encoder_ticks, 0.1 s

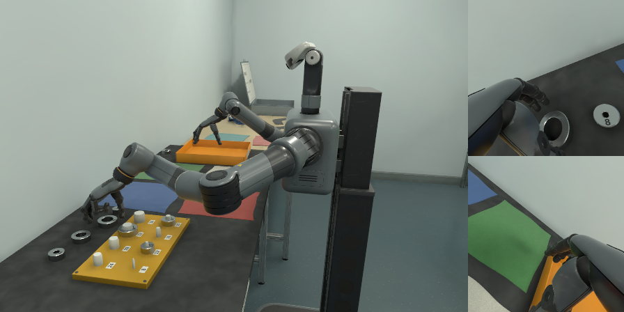R joints 8 58 11 132 54 -93 31, 503 -348 127, 0 0 -100, 100 0 0, 96, tips 17 -13 122, 29 106 123, 6 107 125, -18 107 121. L joints 50 65 -53 102 42 -77 77, 663 298 31, 1 0 -100, -88 -47 -1, 76, tips 17 -1 124, 28 -93 125, 6 -94 125, -13 -40 67. Torso joints 567. Base. Camera 91 1200 523, 17 -94 -28, -98 -18 2
2138,2705,2168,3546,2657,985,2403,96,17,-13,122,29,106,123,6,107,125,-18,107,121,2619,2784,1442,3203,2522,1171,2929,76,17,-1,124,28,-93,125,6,-94,125,-13,-40,67,567,0,0,2048

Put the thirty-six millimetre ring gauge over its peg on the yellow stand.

2137,2705,2169,3546,2657,985,2403,96,17,-13,122,29,106,124,6,107,125,-18,107,121,2608,2777,1436,3198,2507,1183,2936,76,17,-1,124,28,-93,125,6,-92,125,-13,-40,67,567,0,0,2048
